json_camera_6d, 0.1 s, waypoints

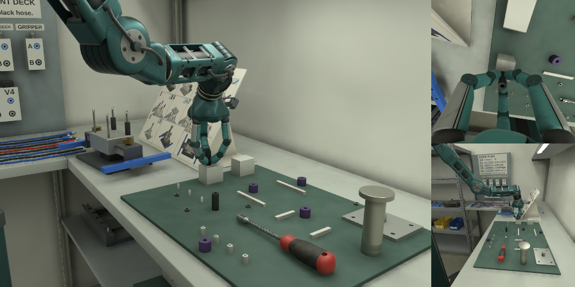R -17 32 1013, 0 97 26, 30 25 -92, 9, tips 0 -14 152, 10 6 152, -12 7 153. Base. Camera 361, 0 -97 -26
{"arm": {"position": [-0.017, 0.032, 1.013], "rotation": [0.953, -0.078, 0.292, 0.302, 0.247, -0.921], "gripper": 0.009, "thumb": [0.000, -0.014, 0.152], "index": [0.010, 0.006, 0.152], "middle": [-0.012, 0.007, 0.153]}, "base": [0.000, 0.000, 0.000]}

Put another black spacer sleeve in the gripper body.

{"arm": {"position": [-0.019, -0.010, 1.002], "rotation": [0.953, -0.081, 0.293, 0.304, 0.246, -0.920], "gripper": 0.000, "thumb": [0.000, -0.006, 0.149], "index": [-0.001, -0.001, 0.146], "middle": [0.000, 0.000, 0.146]}, "base": [0.000, 0.000, 0.000]}
